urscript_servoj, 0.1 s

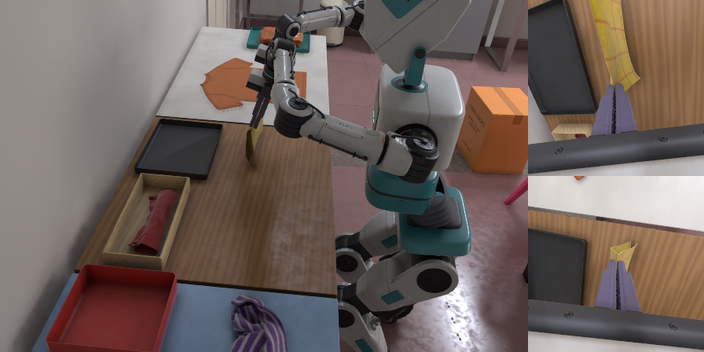R joints 124 52 -113 103 99 -77 132, 519 -263 157, 28 3 -96, -95 -9 -29, 2. L joints 101 0 -83 78 83 -96 -11, 502 -64 157, 28 0 -96, -96 -3 -28, 2. Torso joints 228. Base. Camera 247 1343 964, 12 -81 -58, -98 -19 5
servoj([2.1560, 0.9068, -1.9758, 1.7906, 1.7320, -1.3505, 2.3105]) # right
rq_move(250) # right
servoj([1.7609, 0.0034, -1.4437, 1.3577, 1.4496, -1.6762, -0.1982]) # left
rq_move(250) # left
set_torso([0.228])
set_base([0.000, 0.000, 0.0000])

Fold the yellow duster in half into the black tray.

servoj([2.1509, 0.8462, -1.9465, 1.7247, 1.6629, -1.2733, 2.3286]) # right
rq_move(255) # right
servoj([1.8136, 0.0527, -1.4737, 1.3518, 1.3810, -1.6075, -0.2860]) # left
rq_move(255) # left
set_base([0.000, 0.000, -0.0001])
